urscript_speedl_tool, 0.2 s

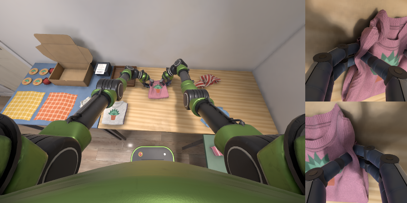R 109 826 585, -7 100 0, 100 7 7, 0, tips 0 -13 144, 12 3 146, -12 3 146. L -25 836 581, 38 92 1, 92 -38 7, 0, tips 0 14 145, 12 -3 146, -12 -3 147. Base. Head 0 63. Camera 853, 0 89 45, 100 0 0

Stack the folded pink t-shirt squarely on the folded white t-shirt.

speedl(in_tool([-0.002, 0.000, -0.010, 0.00, 0.00, 0.00]), a=5) # right
rq_move(255) # right
set_thumb([0.000, 0.000, 0.000]) # right
set_index([0.000, 0.000, 0.000]) # right
set_middle([0.000, 0.000, 0.000]) # right
speedl(in_tool([0.004, 0.004, -0.006, 0.03, 0.05, 0.02]), a=5) # left
rq_move(255) # left
set_thumb([0.000, 0.000, 0.000]) # left
set_index([0.000, 0.000, 0.000]) # left
set_middle([0.000, 0.000, 0.000]) # left
set_base([0.000, 0.000, 0.00])
set_head([0.00, 0.00])
